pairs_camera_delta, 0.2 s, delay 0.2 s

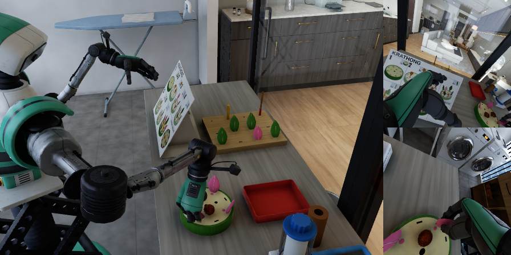R 18 266 1030, 5 63 77, -35 74 -58, 3, tips 16 37 125, 24 54 126, 7 55 125, -10 43 57, -22 41 52. L -191 -193 1314, 49 81 -33, -83 31 -47, 96, tips 15 12 123, 21 -106 124, 4 -106 125, -13 -107 122, -28 -104 102. Base. Camera 867, -3 -84 -54

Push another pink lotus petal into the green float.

R: position x=+0 y=+9 z=+5 rotation rx=+0.5 ry=+0.2 rz=-0.4 grip=-3 thumb thumb_x=+2 thumb_y=+9 thumb_z=-3 index index_x=-1 index_y=-4 index_z=-1 middle middle_x=+0 middle_y=-4 middle_z=-2 ring ring_x=+0 ring_y=+0 ring_z=+0 little little_x=+0 little_y=+0 little_z=+0 | L: position x=+0 y=+0 z=+0 | base forward=+0 left=+0 turn_left=+0.0
